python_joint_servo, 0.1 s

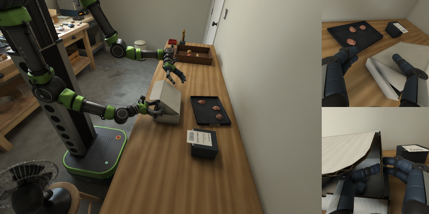R joints -7 -7 78 112 -46 -31, 593 -81 913, 99 15 4, 15 -99 0, 0, tips 0 5 124, 12 21 131, -12 21 130. L joints 14 17 73 78 -99 25, 651 144 959, 62 -64 -44, -62 -75 21, 80, tips 0 49 146, 12 -48 147, -12 -48 147. Torso joints 688. Base. Camera 651 -719 1476, -9 75 -66, 99 16 5
right.servo_j([-0.120, -0.120, 1.355, 1.961, -0.803, -0.535])
right.gripper.move(0.000)
right.move_thumb(0.000, 0.005, 0.124)
right.move_index(0.012, 0.021, 0.131)
right.move_middle(-0.012, 0.021, 0.130)
left.servo_j([0.247, 0.301, 1.266, 1.363, -1.735, 0.434])
left.gripper.move(0.080)
left.move_thumb(0.000, 0.049, 0.146)
left.move_index(0.012, -0.048, 0.147)
left.move_middle(-0.012, -0.048, 0.147)
torso.move(0.688)
base.move(0.000, 0.000, 0.000)

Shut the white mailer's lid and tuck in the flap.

right.servo_j([-0.120, -0.119, 1.353, 1.960, -0.807, -0.534])
right.move_thumb(0.000, 0.010, 0.120)
right.move_index(0.012, 0.017, 0.130)
right.move_middle(-0.012, 0.014, 0.127)
left.servo_j([0.154, 0.482, 0.991, 1.353, -1.792, 0.566])
